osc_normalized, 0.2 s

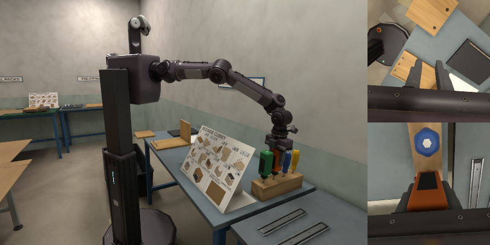R 174 -793 165, 0 0 -100, -50 -87 0, 42. L 444 290 364, 0 0 -100, 100 0 0, 22. Base. Camera -733 -910 556, 79 56 -24, 58 -81 0

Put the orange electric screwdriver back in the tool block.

[0.000, 0.002, -0.008, 0.000, 0.000, 0.000, -0.27, 0.000, 0.000, 0.000, 0.000, 0.000, 0.000, 0.59, 0.000, 0.000, 0.000]
